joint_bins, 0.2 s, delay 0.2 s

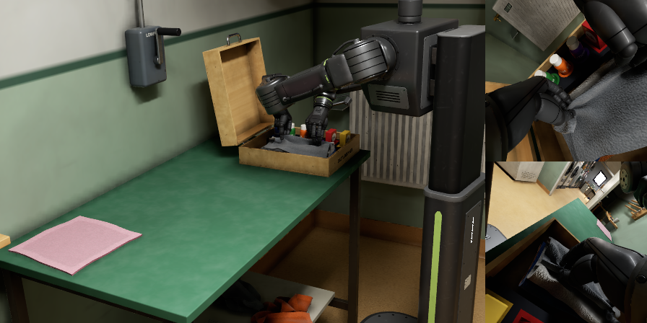R joints 50 47 -72 108 93 -58 -54, 399 -84 891, -1 7 -100, -18 98 7, 5, tips 12 35 102, 19 52 105, 5 52 105, -9 36 47, -18 35 42. L joints 66 5 -79 63 73 -68 -25, 535 -60 891, -5 29 -96, -18 94 29, 5, tips 14 -31 104, 19 -49 105, 5 -47 104, -9 -36 47, -18 -35 43. Torso joints 779. Base. Camera -699 1599 1532, 61 -72 -33, -77 -64 -4

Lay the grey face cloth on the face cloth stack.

128 128 128 126 129 127 126 0 128 128 128 128 128 128 128 128 128 128 128 128 128 128 128 128 125 128 123 128 129 127 0 128 128 128 128 128 128 128 128 128 128 128 128 128 128 128 128 128 128 128
